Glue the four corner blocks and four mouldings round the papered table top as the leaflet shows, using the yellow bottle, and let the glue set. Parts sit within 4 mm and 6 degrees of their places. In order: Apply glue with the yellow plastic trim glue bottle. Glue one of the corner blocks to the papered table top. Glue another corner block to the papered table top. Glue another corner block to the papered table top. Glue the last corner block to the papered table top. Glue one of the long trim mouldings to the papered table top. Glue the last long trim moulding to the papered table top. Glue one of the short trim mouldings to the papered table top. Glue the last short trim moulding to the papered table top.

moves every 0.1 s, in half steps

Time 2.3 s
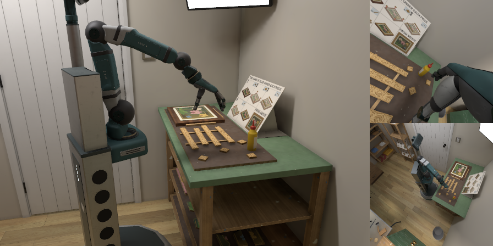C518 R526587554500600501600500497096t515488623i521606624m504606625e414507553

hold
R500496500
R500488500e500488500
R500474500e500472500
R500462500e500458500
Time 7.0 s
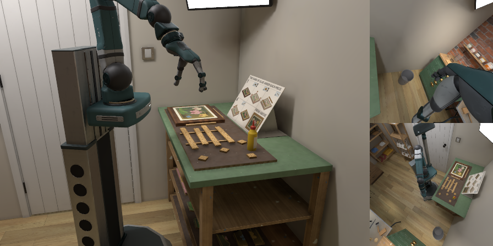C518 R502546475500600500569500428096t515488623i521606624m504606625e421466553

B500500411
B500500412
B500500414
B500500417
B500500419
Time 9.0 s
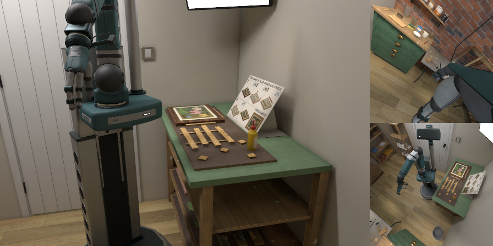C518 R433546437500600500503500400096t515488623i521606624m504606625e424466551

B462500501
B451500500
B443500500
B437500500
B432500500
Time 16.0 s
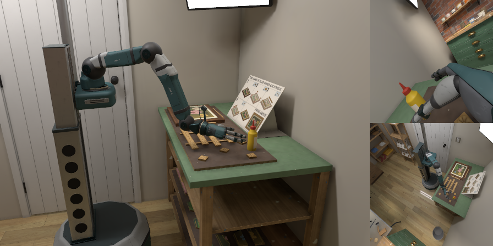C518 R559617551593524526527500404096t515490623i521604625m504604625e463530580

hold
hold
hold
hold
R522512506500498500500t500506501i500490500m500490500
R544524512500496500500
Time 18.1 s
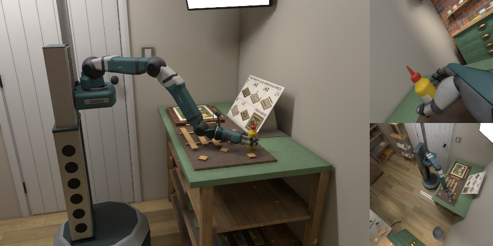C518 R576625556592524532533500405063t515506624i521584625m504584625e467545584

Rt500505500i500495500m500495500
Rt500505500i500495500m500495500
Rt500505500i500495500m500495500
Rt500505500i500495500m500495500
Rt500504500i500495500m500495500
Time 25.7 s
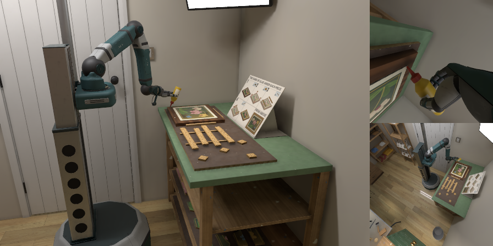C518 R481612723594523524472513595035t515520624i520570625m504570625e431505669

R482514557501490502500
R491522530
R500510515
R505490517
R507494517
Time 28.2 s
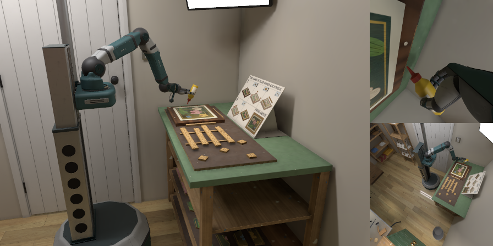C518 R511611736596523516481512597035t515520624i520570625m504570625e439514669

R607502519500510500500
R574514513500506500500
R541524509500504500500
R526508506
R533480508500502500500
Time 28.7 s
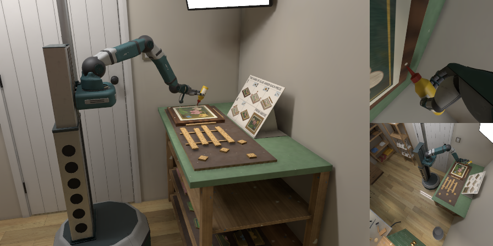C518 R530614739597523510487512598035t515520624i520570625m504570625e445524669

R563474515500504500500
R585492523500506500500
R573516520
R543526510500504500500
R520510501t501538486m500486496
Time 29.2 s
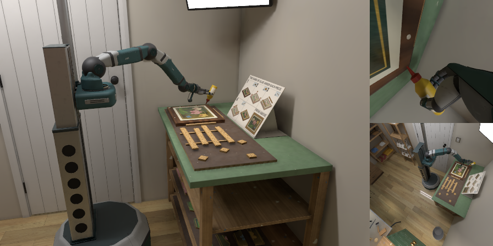C518 R545615743597523506491513599035t515520624i520570625m504570625e449535668

R515492494502502499500
R513496490500502500500
R510510487500502500500
R509498481500502500500
R508478467500504500500
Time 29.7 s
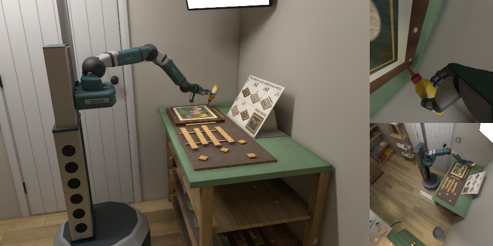C518 R548613740597523504493512599035t513521624i520570625m503571626e450536667

R509472433500508500500
R513486406500512500500
R516496407500512500500t504537486
R514498427500510500500
R509498458
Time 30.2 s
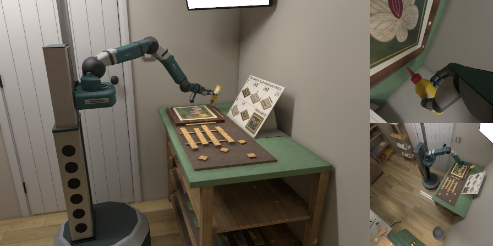C518 R551611720597523496501512599035t513521624i520570625m503571626e453526660

R503498481
hold
hold
hold
Rt505537487m501485495
R502506499
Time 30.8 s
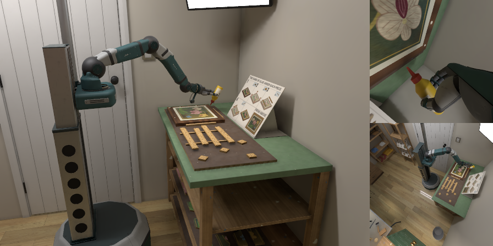C518 R551611719597523496502512599035t513520624i520570625m503571626e453525659

R505518502503502501500
R505526502
R503524501
R502508495
R502484484500502500500
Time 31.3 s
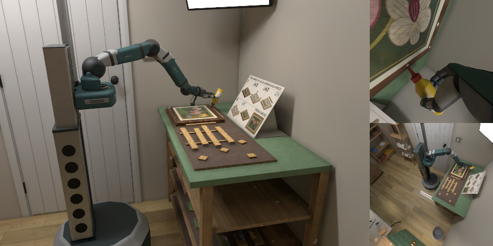C518 R552615719597524495502511599035t514520624i520570625m503570626e454529660

R507474458501506502500
R515482427501510502500
R523496402500514500500
R525500392500516500500
R522500391500516500500
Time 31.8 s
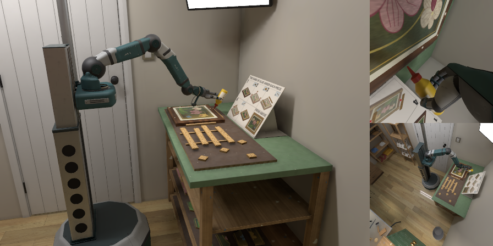C518 R556612698596525485513511599035t514520624i520570625m503570626e456522652

R521500394500516500500
R520508412499514498500
R514522445
R507518469500504500500
R504492479500504500500
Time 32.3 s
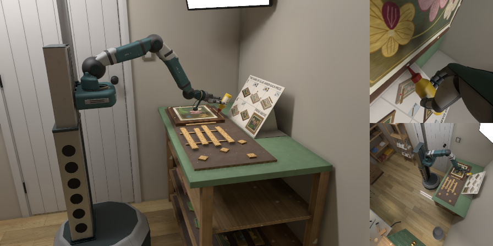C518 R560615682594524477521511597035t514520624i520570625m503570626e460522646

R509476464500506500500
R517482435500510500500
R523496415500514500500
R526502410500514500500
R520508427500512500500
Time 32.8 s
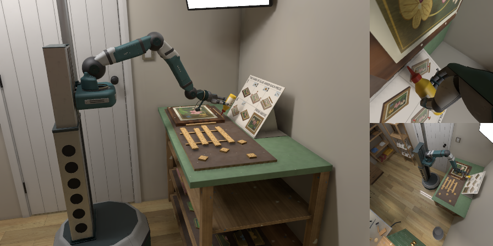C518 R564612664592524468530511595035t514520624i520570625m503570626e462519639

R510522457
R502518478500504500500
R494500481
R491488482500502500500
R489504485500502500500
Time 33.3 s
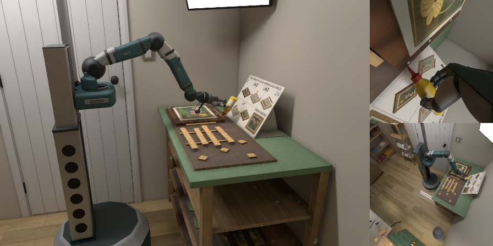C518 R564614658591524465533511594035t514520624i520570625m503570626e463520636

R489506489
R484488493
R463474494
R432478491500498500500
R420492490
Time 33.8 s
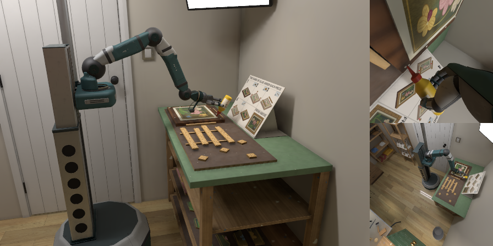C518 R556612657591525466533511594035t514520624i520570625m503570626e460514635

R431496489499498498500
R456498492
R481500495500500500500
hold
hold
hold
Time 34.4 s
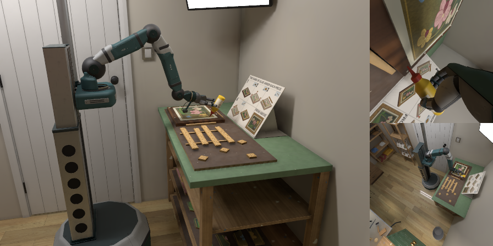C518 R546611655591524467532511594035t514520624i520570625m503570626e458510635

hold
R495506498497500499500
R492514497495498498500
R492520497
R495518498
R486496497
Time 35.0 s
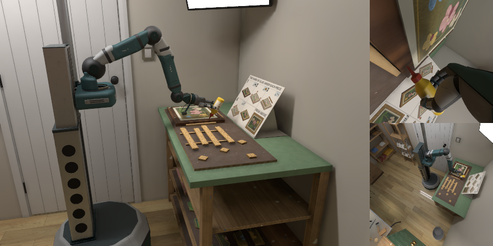C518 R544615655592523467531513594035t514520624i520570625m503570626e459512636

R470476495
R436476487500498500500
R405490480
R391498478500498500500
R396502478500498500500
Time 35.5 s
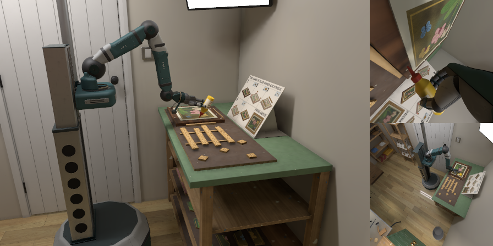C518 R530611652592523468530513595035t514520624i520570625m503570626e455505635

R426516483
R459526489
R473510492500500500500
R465482488
R436476481499500498500
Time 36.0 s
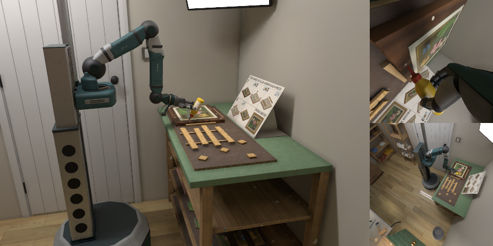C518 R513613649592523469528512595035t515520624i520570625m503570626e455504636

R414492475499498498500
R429516479
R458526487
R478512498500498500500
R481494508500496500500
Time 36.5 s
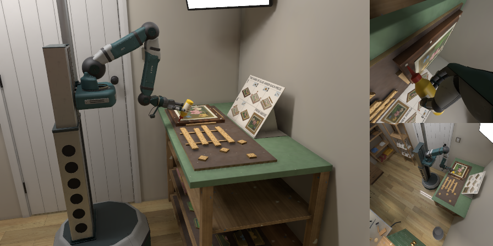C518 R499615645593523471527513595035t515520624i520570625m503570626e456507638

R485496511
R488508507500498500500
R495498504500498500500
R498476501
R498464501
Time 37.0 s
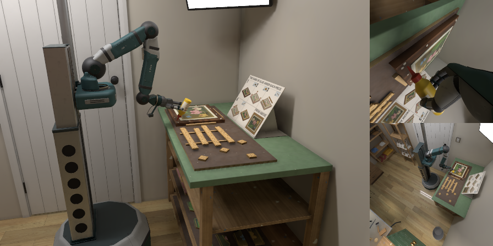C518 R496612647593523473525512596035t515520624i520570625m503570626e454505639

R500466500t502537486i501475491m501485494
R500480500
hold
hold
hold
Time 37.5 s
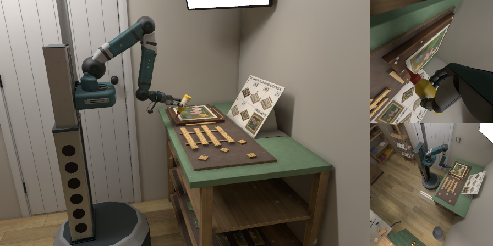C518 R496608647593523473525513596035t513520624i522569625m504570625e451500638

R495500526500494500500t504538486i498477492
R492502553500486500500
R486504581500480500500
R483506596503478501500
R482506603503476501500
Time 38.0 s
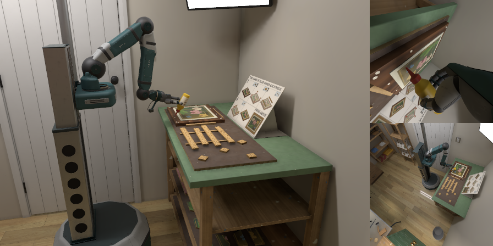C518 R494609662596523484513512598035t514520624i522569625m504570625e448501645

R482504603503476501500
R480506605501478502500
R479506606501478502500
R479506606503478501500
R479506606503480501500t505538487
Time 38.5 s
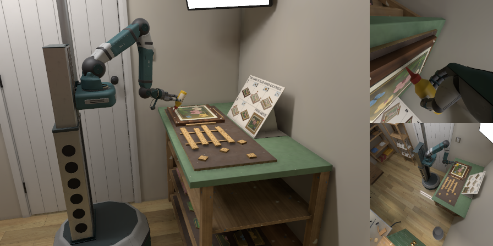C518 R490610688597524503494511599035t514520624i522569625m504570625e441502657

R480506603501480502500
R481508596501482502500
R484518567501488502500
R491526536
R504506516
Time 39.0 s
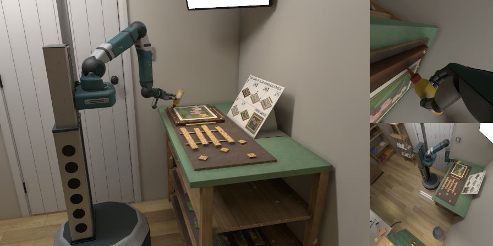C518 R487614708596525515482510598035t515520624i522569625m504570625e437506666

R519482516
R548476528500504500500
R578488542500506500500
R596498549500506500500
R597500551500506500500
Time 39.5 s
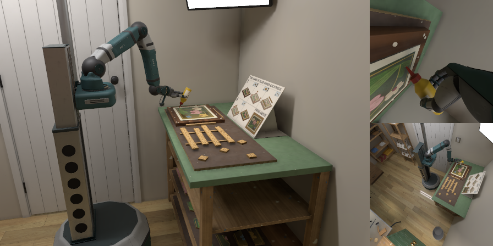C518 R498612715596525512485510598035t515520624i522569625m504570625e438507664

R595498552501506502500
R595498552501506502500t505539486i498476492m501486495
R596498554500504500500
R596500554500504500500
R595500552500504500500
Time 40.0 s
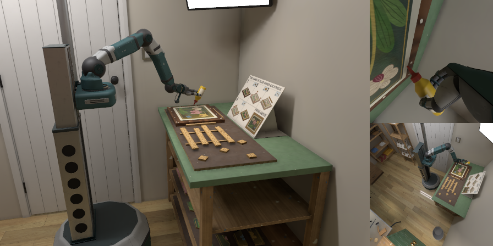C518 R526612729597525507490510599035t516520624i520569625m504569625e445517665

R593500553500504500500
R591500553
R585502549500502500500
R559514534
R528522516
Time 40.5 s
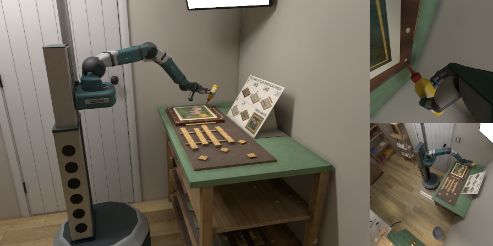C518 R547612740597525504493510599035t517520624i520569625m504569625e450535667

R507504506502500499500
R499478503t502539486
R498462501
R498468501
R500480500
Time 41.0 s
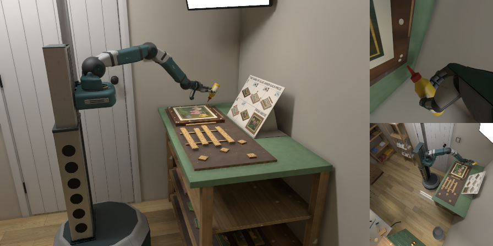C518 R549609742597525505493509599035t516520624i520569625m504569625e450533666

hold
hold
hold
R503472492503502503500
R507448480507506506500
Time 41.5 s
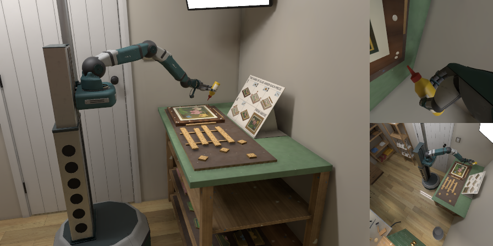C518 R549605741596526504494508599035t516520624i520569625m504569625e449531666

R519448447519514516500
R533472413532524526500
R544488391543532530500t501538486
R546492386545534531500
R545492384547534530500
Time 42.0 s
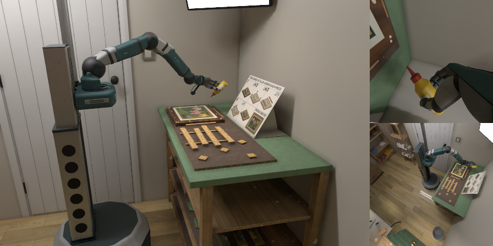C518 R558600718587548494518478596035t515520624i520569625m504570625e453520657

R545494382548534528500
R547494382547534526500
R545496382548534523500
R542494381548534523500
R539496378550534521500
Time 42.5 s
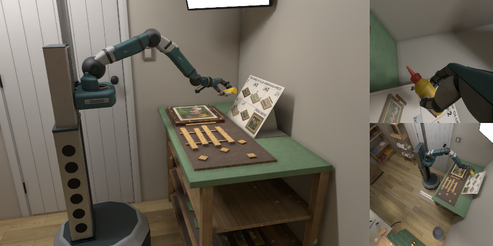C518 R568600688572569496552449569035t515520624i520569625m504570625e458515644

R532496379551534518500
R525498377553534517500
R517496378552534516500
R510498377553534513500
R506500377552534511500
